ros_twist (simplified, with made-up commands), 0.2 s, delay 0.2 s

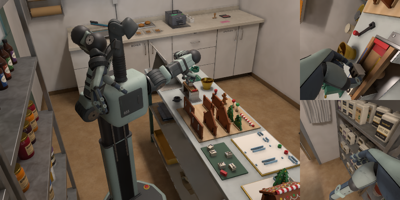R 482 -284 624, 60 29 -74, 26 -95 -16, 81, tips 13 -10 103, 18 89 104, 3 90 105, -11 90 102. L -104 693 94, -23 10 -97, -40 -92 0, 18, tips 13 -19 104, 13 -60 105, 5 -38 53, -8 -36 47. Base. Camera 1103 -620 1048, -68 52 -53, 63 77 -6

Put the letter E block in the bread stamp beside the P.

right_twist: {linear: {x: 0.000, y: 0.000, z: 0.000}, angular: {x: 0.00, y: 0.00, z: 0.00}}
right_gripper: {position: 0.081}
right_thumb: {thumb_x: 0.000, thumb_y: 0.000, thumb_z: 0.000}
right_index: {index_x: 0.000, index_y: 0.000, index_z: 0.000}
right_middle: {middle_x: 0.000, middle_y: 0.000, middle_z: 0.000}
right_ring: {ring_x: 0.000, ring_y: 0.000, ring_z: 0.000}
left_twist: {linear: {x: -0.007, y: 0.004, z: -0.012}, angular: {x: 0.00, y: 0.00, z: 0.00}}
left_gripper: {position: 0.003}
left_thumb: {thumb_x: -0.001, thumb_y: 0.039, thumb_z: 0.010}
left_index: {index_x: -0.007, index_y: -0.037, index_z: 0.011}
left_middle: {middle_x: 0.000, middle_y: 0.000, middle_z: 0.000}
left_ring: {ring_x: 0.000, ring_y: 0.000, ring_z: 0.000}
cmd_vel: {linear: {x: 0.000, y: 0.000}, angular: {z: 0.00}}
